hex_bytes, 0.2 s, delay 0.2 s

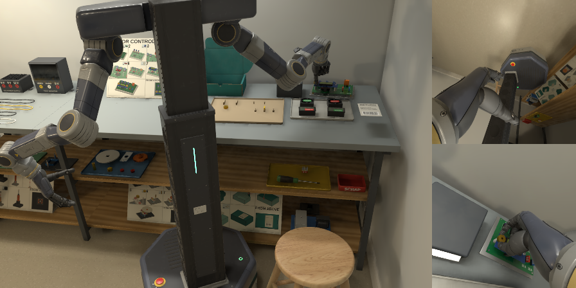R 439 680 1741, 0 100 2, 32 -2 95, 6, tips 12 31 125, 19 61 126, 6 45 70, -10 41 63, -22 40 57. L -576 797 1131, 77 38 52, 7 -85 52, 96, tips 15 12 123, 21 -106 124, 4 -106 125, -13 -107 122, -28 -104 102. Base. Camera 1545, -3 50 87, 100 6 0

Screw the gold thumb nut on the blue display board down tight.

800800800800800800E647DE7278267D58D1833800800800800800800800800800800800800800800800000800800800800800800800800800800800800800800800800800800
